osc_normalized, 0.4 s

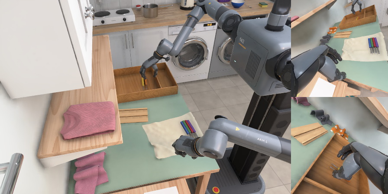R 509 -377 948, 0 0 -100, 100 -2 0, 48, tips 17 14 123, 26 79 125, 6 79 125, -15 79 121. L 464 254 981, -14 -11 -98, -67 75 1, 40, tips 17 -19 123, 26 -75 125, 6 -75 125, -13 -40 67. Base. Camera 681 720 1699, -9 -76 -64, -99 16 -5

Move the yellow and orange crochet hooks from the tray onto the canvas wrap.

[0.131, -0.354, -0.100, -0.009, -0.006, -0.091, 0.01, 0.000, 0.000, 0.000, 0.000, 0.000, 0.000, 0.000, 0.000, 0.000, 0.000, 0.000, 0.000, 0.000, 0.000, 0.000, 0.000, 0.000, 0.000, 0.17, 0.000, 0.000, 0.000, 0.000, 0.000, 0.000, 0.000, 0.000, 0.000, 0.000, 0.000, 0.000, 0.000, 0.000, 0.000]
